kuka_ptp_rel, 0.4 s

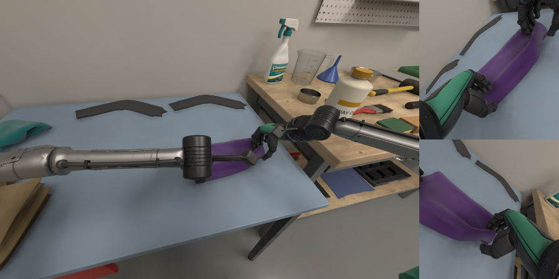R joints 67 85 -64 121 64 -48 37, 508 -301 833, 2 8 -100, 99 13 3, 41, tips 15 19 125, 21 75 125, 4 75 126, -12 76 122, -27 78 109. L joints 96 16 -95 111 43 -83 89, 464 -89 826, 2 -1 -100, -98 18 -3, 30, tips 15 -24 124, 21 -69 125, 4 -69 125, -13 -70 122, -28 -72 109. Torso joints 173. Base. Head -14 30. Camera 183 -22 1222, 71 -21 -67, -23 -97 5

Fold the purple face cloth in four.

R: GRIP(41.6)
L: PTP_REL {A1 -0.48, A2 -0.06, A3 -0.40, A4 -0.29, A5 -0.62, A6 0.37, A7 0.13}
L: GRIP(29.5)
